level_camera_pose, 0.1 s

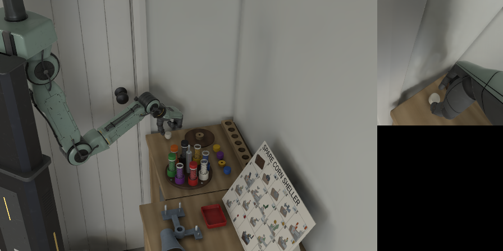R -76 1366 1841, -5 99 12, 78 -4 63, 24, tips 20 27 149, 19 86 150, 8 53 89, -14 48 79. Base. Camera 1415, 1 59 81, 100 -1 0
R481841710495599512578496563024t500500500i500500500m500500500r500500500 B500500500

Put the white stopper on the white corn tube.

R481845710495599512578496562019t500504500i501495500
